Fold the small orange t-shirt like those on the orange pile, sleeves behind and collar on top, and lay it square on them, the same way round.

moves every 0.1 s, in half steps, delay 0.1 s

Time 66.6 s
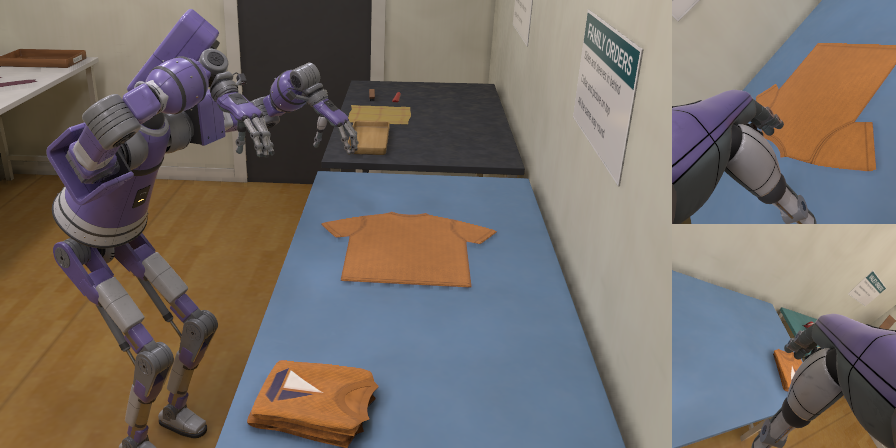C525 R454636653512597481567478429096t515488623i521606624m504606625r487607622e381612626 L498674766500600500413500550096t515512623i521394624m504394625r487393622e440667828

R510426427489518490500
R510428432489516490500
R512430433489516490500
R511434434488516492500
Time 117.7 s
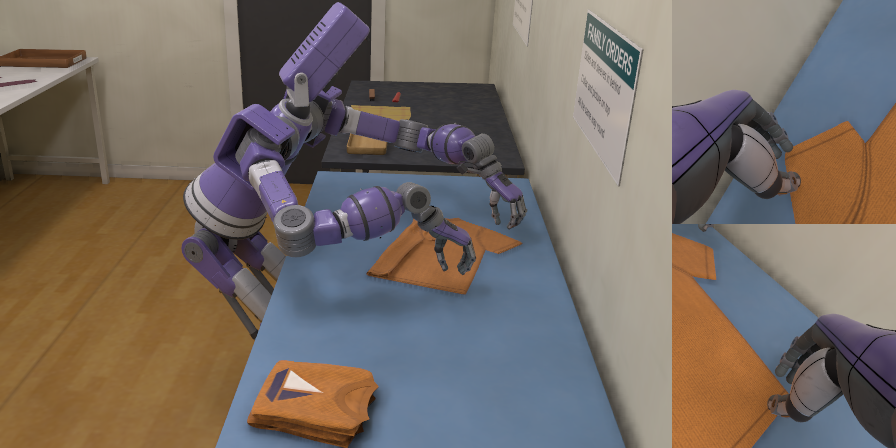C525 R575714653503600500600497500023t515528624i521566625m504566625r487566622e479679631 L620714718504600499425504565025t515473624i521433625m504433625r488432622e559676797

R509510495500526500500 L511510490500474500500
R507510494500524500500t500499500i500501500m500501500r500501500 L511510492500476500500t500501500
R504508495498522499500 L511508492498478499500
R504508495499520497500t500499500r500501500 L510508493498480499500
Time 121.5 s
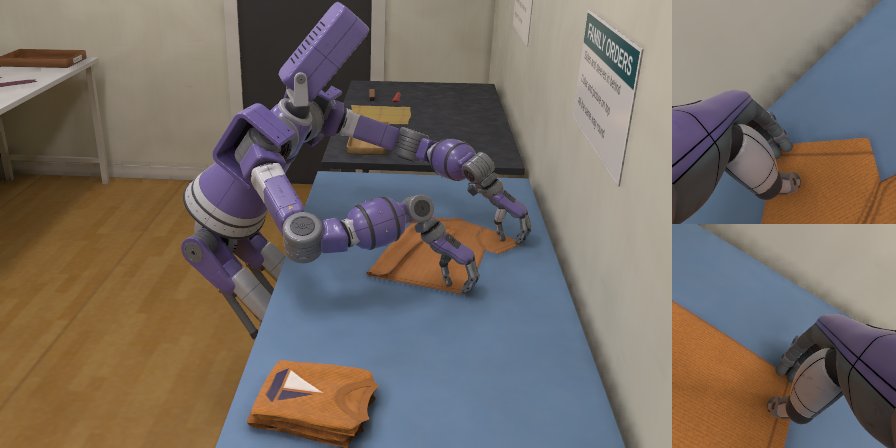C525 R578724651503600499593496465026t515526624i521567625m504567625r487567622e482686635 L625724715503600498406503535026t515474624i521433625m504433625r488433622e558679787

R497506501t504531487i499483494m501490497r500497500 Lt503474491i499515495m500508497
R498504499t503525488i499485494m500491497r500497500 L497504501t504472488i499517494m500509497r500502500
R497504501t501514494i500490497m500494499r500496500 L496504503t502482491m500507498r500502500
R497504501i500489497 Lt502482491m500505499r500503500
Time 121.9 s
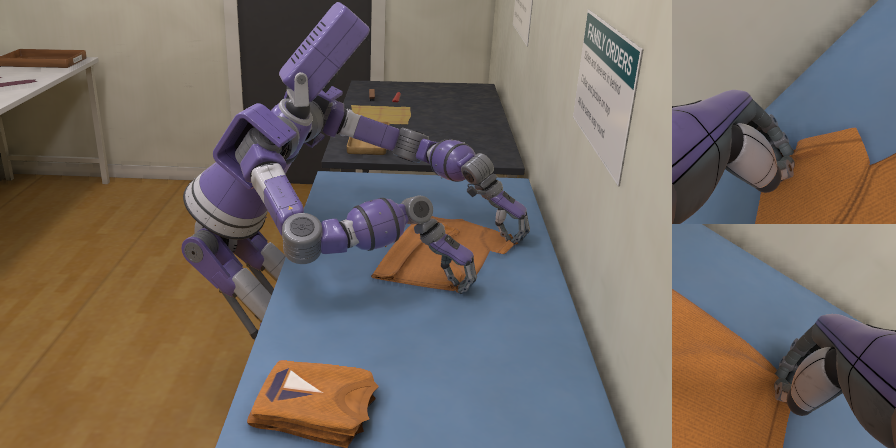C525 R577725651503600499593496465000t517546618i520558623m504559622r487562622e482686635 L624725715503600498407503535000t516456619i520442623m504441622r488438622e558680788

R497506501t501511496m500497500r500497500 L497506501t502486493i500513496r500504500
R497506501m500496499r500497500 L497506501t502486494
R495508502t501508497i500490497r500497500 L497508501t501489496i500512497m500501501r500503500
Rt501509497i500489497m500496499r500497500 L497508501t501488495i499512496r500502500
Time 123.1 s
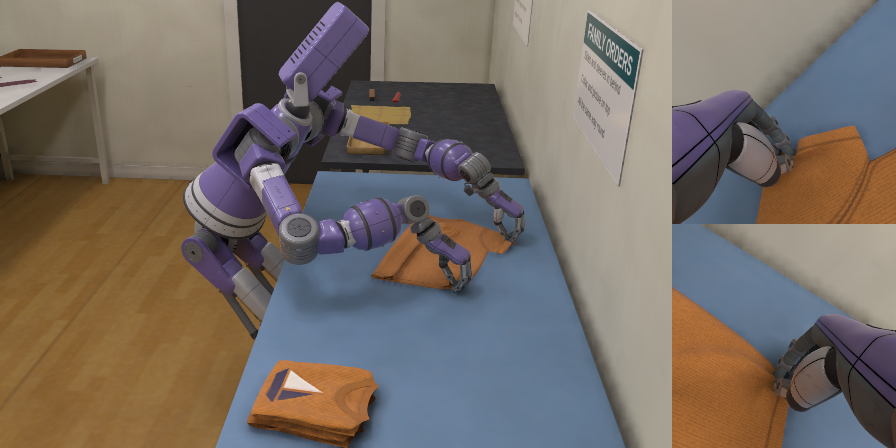C525 R576725651504600499593495464000t518547620i523558625m505554623r487553622e480686634 L622725716504600498406504535000t516449619i522445624m504450622r488448622e558681790

Ri496477489m500491496r500499500 Lt505477485i496521490m500507497r500502500
R497510501i496476489
R502502501500500500500t502529482i496476489r500498500 L502502501500500500500t500509506i499502501m500500503r500504500
R502502501m501491496 Li499503501m500500503
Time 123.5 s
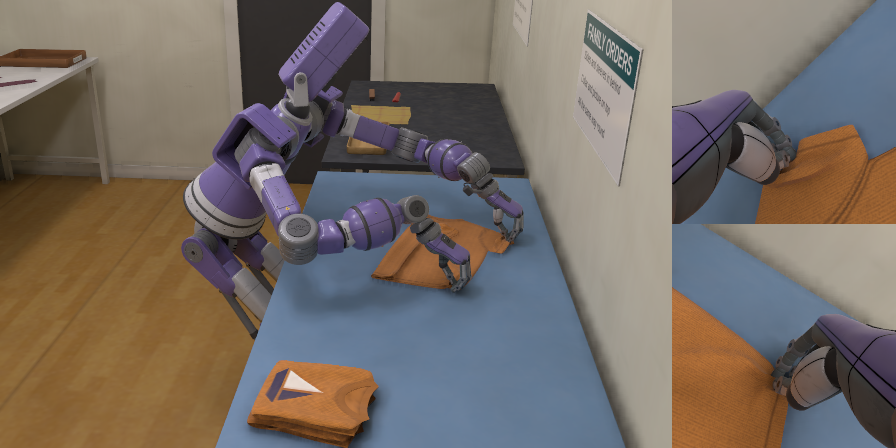C525 R575725651504600499594496465000t519547620i524557625m504553623r487552622e480686634 L622724716504600498407504535000t515448619i522446625m504450622r488450622e558681790

Lt500506505i499504500m500501502
R500502500i497475489 L500504500t500502502i499507498m500503500
Rt503530481i497475488r500499500 Lt500500501i499508498m500501500
Rm500491495 Lt502487494i498514495m501505498
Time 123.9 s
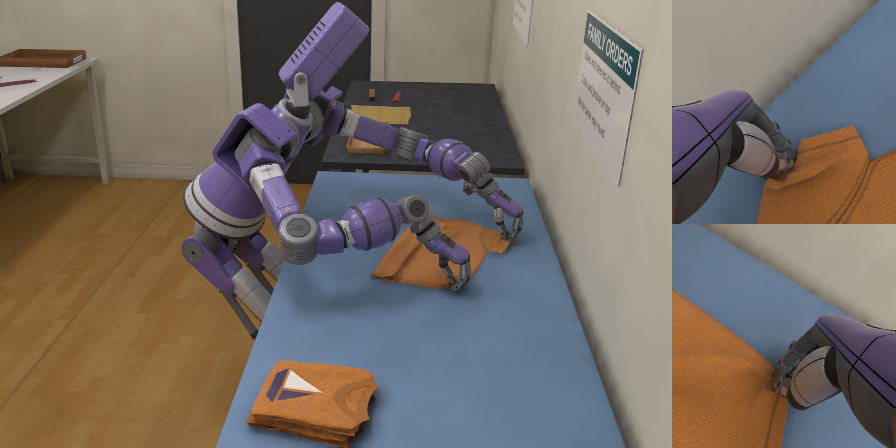C525 R576725651505600499594495465000t518547621i522557625m504552623r487551622e480686634 L622724716504600497407505535000t515452624i522445627m504452625r488453621e558681790

Rt503531481i498475488 Lt504472484i497523490m501509495
Lt506464476i496529485m501512492
Rm502491496r500499500
Ri499474487 Lt507467478m502512493
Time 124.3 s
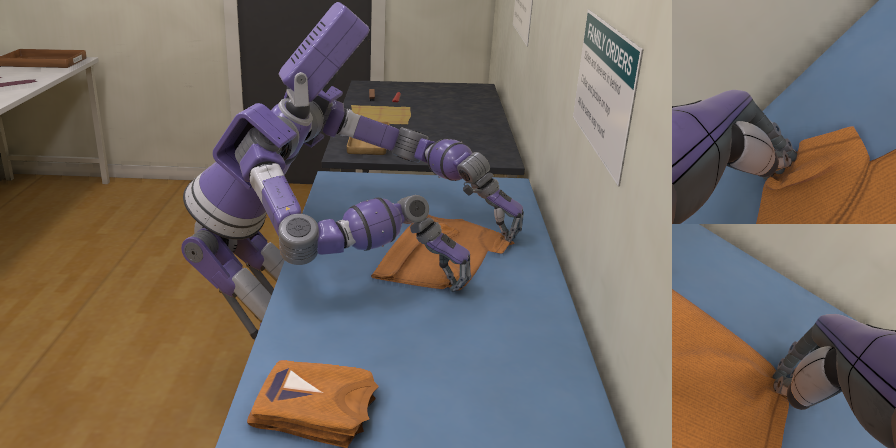C525 R576724651505600499594495465000t517548621i520557626m503552623r487550622e480686634 L622724716504600497407505535000t514449622i522447626m503453625r488453621e558681790

hold
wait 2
Lt506470481i496525487m501511494r500499500
L500502500t503483491i497517492m500505496r500498500
L501498498503500504500t501507500i499499499m500493500r500492500
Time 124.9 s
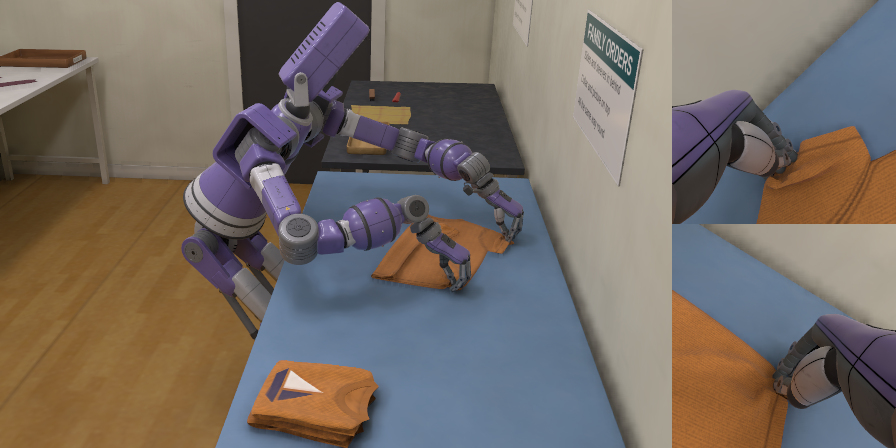C525 R576724651505600499594495465000t517548621i521557626m505552624r487549622e480686634 L622724716504600498407505535000t514448622i522448626m504453625r488453621e558681790

L503494499t501510503i499500500m500495501r500495500
L503492499503500504500t501515503i498494499m500491501r500491500
L501490498t500511503i498500499m500494501r500497500
L499488497501500503500t500514502i499493500m500491501r500493500
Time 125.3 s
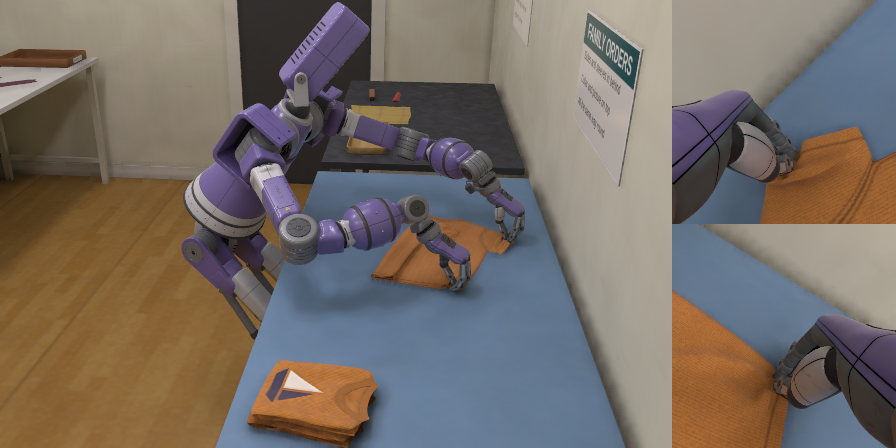C525 R576724651505600499594495465000t517548621i521557626m505552624r487549622e480686634 L622723716501600499406502535000t515458624i522444626m503446625r488444621e558679789

L497490501t500504500i500499500m501498500r500498500
L496492503502500501500t500507500i500494500m500494500r500494500
L495494502t500502500i500499499m500498500r500498500
L496494500501500503500t500507500i500493500m500493500r500493500
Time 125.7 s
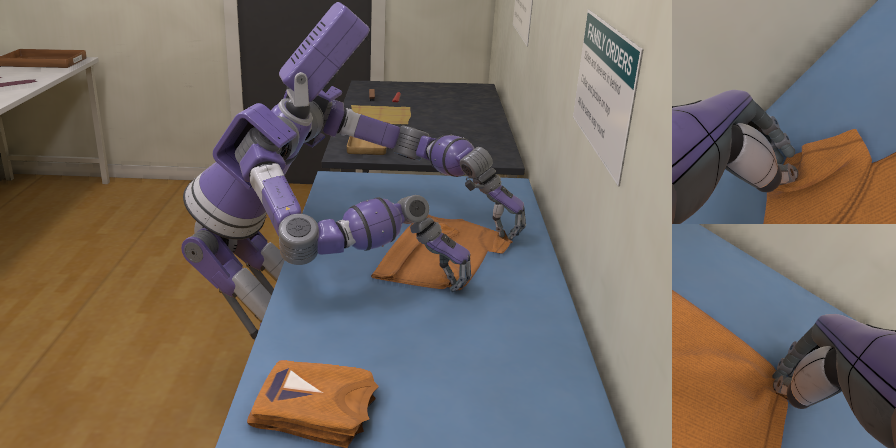C525 R576724651505600499594495465000t517548621i521557626m505552624r487549622e480686634 L622721716501600500406500535012t515467624i521440626m504440625r488439621e559678789

Lt500511500i500489500m500490500r500490500
L498498499t500512500i500488500m500489500r500489500
L498500499
Li500497500
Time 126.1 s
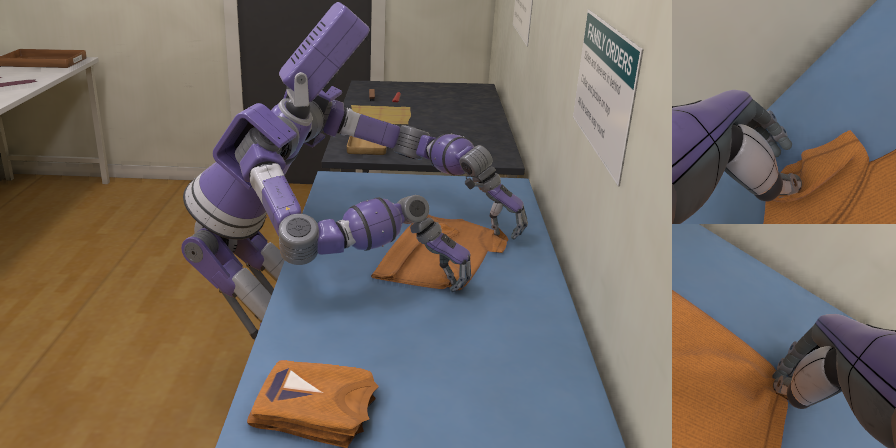C525 R576724651505600499594495465000t517548621i521557626m505552624r487549622e480686634 L621720716499600501406499535034t515478624i521428625m504429625r488428621e559678789

hold
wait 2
L500498500t500499500
L500494500
L501488503501500503500
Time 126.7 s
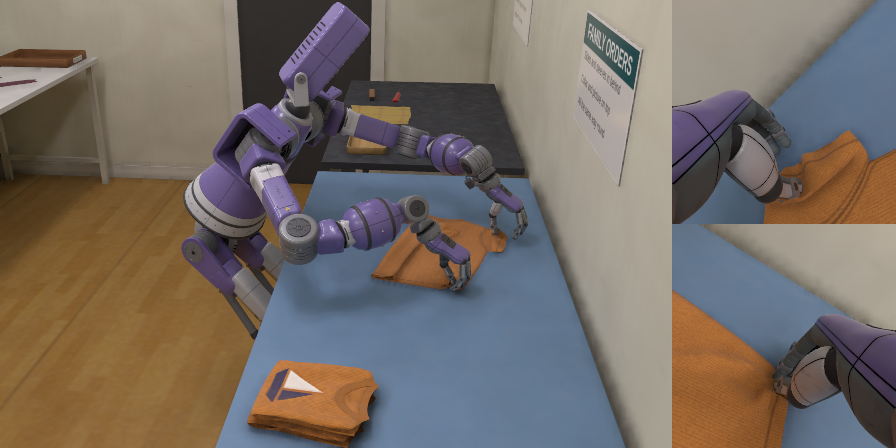C525 R576724651505600499594495465000t517548621i521557626m505552624r487549622e480686634 L621720716499600501406499535038t515479624i521427625m504427625r488426621e559678789

L500486504502500505500
L497488507501500507500
L492492507503500508500
L488498512505500509500
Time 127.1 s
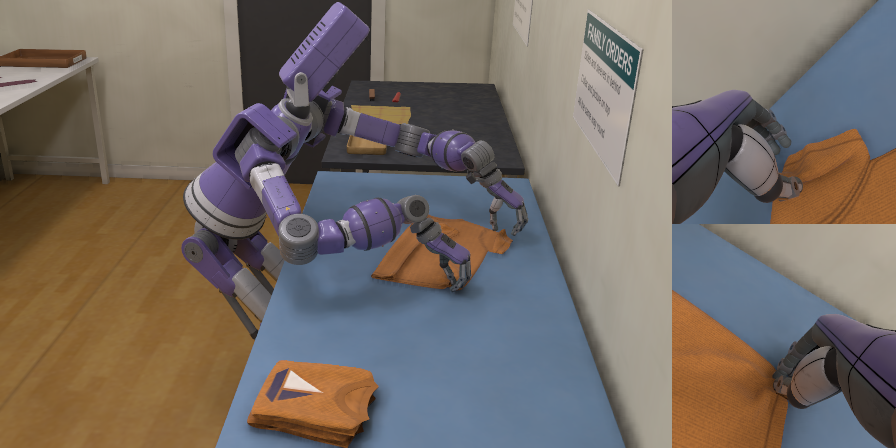C525 R576724651505600499594495465000t517548621i521557626m505552624r487549622e480686634 L620717717495600501407495535037t515479624i521427625m504427625r488426621e559676789

L485502513505500509500
L485504513504500511500
L486506511502500510500
L490510507503500508500
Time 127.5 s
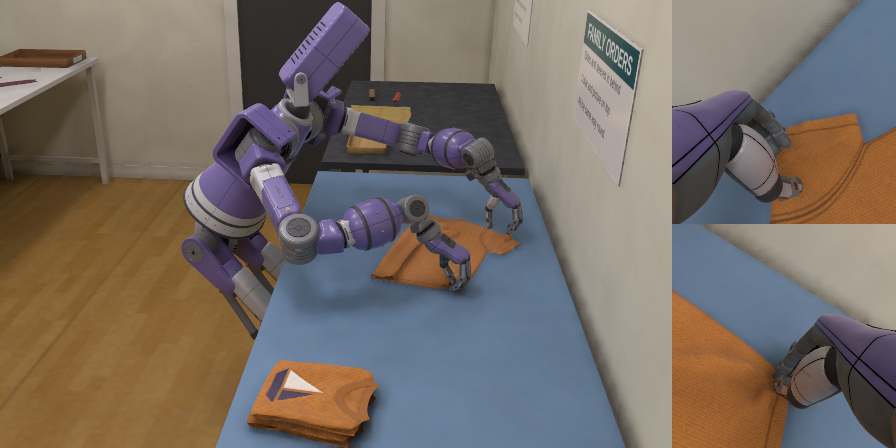C525 R576724651505600499594495465000t517548621i521557626m505552624r487549622e480686634 L617718720488599504407488535037t515479624i521427625m504427625r488426621e559676790

L494516504502500505500
L496518500
L497518501501500503500
L500514500501500503500
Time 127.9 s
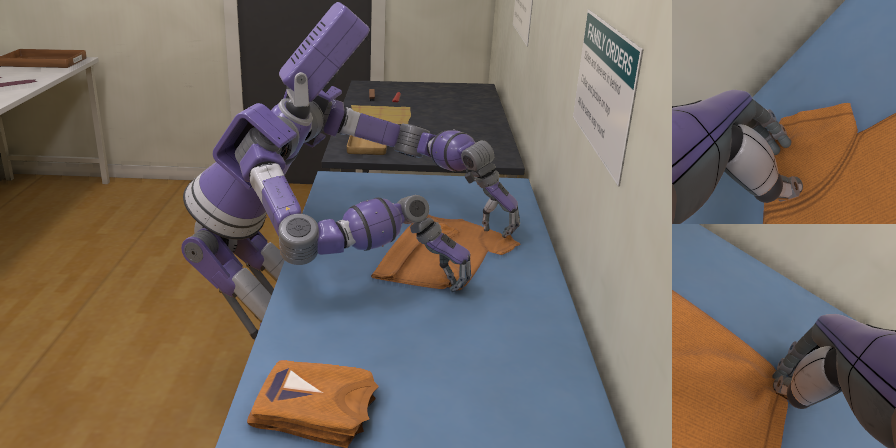C525 R576724651505600499594495465000t517548621i521557626m505552624r487549622e480686634 L615721721485599505408484535037t515479624i521427625m504427625r488426621e559677790

L501510498
L500506500
L500502500
hold
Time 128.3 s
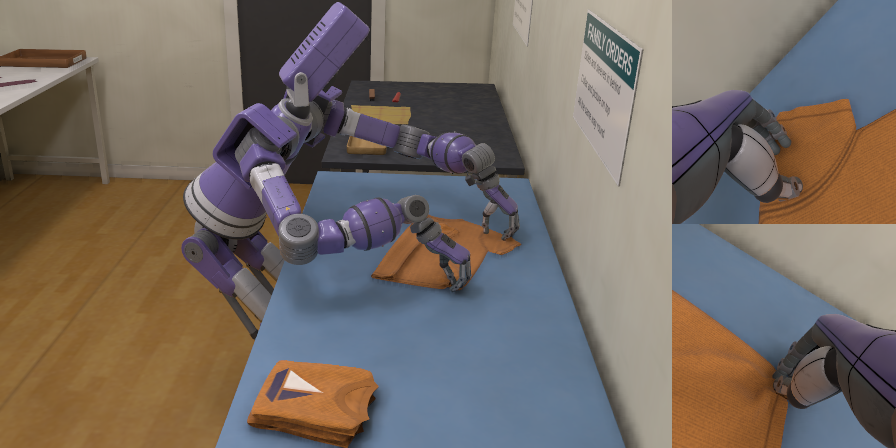C525 R576724651505600499594495465000t517548621i521557626m505552624r487549622e480686634 L615723721484599506408483535037t515479624i521427625m504427625r488426621e559678789

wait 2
L501498498t500501500
L504496495499500497500
L506494492497500492500
L510494489496500489500
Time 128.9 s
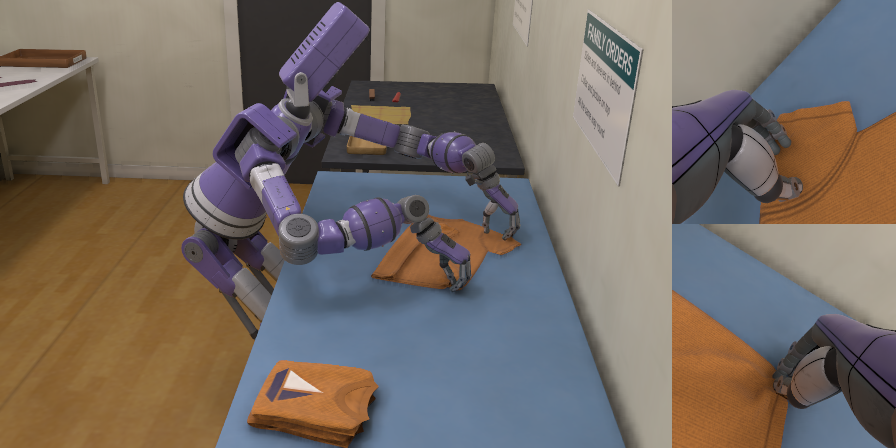C525 R576724651505600499594495465000t517548621i521557626m505552624r487549622e480686634 L615722720485599505408484535038t515479624i521427625m504427625r488426621e559678789

L511496485497498488500
L513498482495500487500
L514502480495500487500
L515504483494500489500
